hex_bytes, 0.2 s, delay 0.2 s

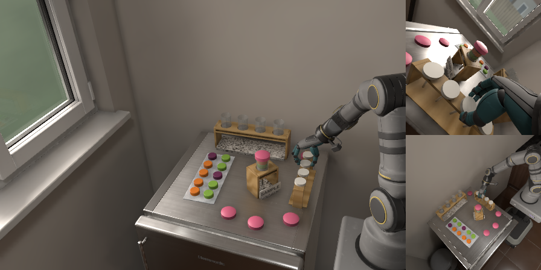R 283 812 1018, 0 100 0, -92 1 39, 32, tips 13 16 105, 18 61 105, 4 61 106. Base. Camera 906, -5 55 83, 100 8 0

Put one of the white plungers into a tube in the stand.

7FF7FF6D5800800800D0280B8AD7CE7F47AB7E88007D37E9800800800
